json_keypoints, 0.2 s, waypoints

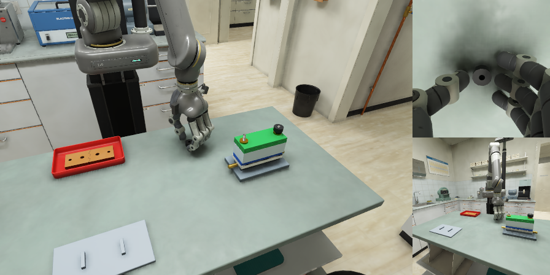R 471 191 34, 0 0 -100, 84 54 0, 33, tips 0 -28 175, 30 28 178, 0 28 177, -30 28 178. Base. Camera 1121 -7 545, -74 30 -60, 36 93 2
{"arm": {"points": [470.7, 191.3, 154.4, 448.4, 177.1, 34.4, 492.7, 205.6, 34.4], "thumb": [0.0, -27.8, 174.6], "index": [30.3, 27.8, 177.8], "middle": [0.0, 28.1, 177.4], "ring": [-30.3, 27.8, 177.7]}, "base": [0.0, 0.0, 0.000]}

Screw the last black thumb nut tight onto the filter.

{"arm": {"points": [470.4, 190.7, 146.8, 450.7, 178.2, 26.7, 490.5, 203.7, 26.9], "thumb": [0.0, -26.0, 176.2], "index": [30.3, 23.6, 178.3], "middle": [0.0, 24.6, 178.0], "ring": [-30.3, 23.6, 178.2]}, "base": [-0.1, 0.0, 0.000]}
